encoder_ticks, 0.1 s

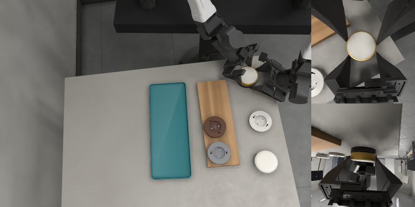R joints 49 26 123 -21 80 -8, 353 78 32, 37 70 -61, -88 47 0, 75. L joints 9 34 112 38 58 82, 368 121 15, -15 -52 -84, -96 27 1, 75. Camera 879 -98 1129, -33 -12 -93, -8 99 -10
2610,2348,3446,1808,2959,1957,75,2151,2436,3324,2486,2702,2981,75

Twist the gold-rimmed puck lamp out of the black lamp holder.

2610,2359,3430,1814,2958,1960,75,2159,2436,3328,2471,2701,2991,75
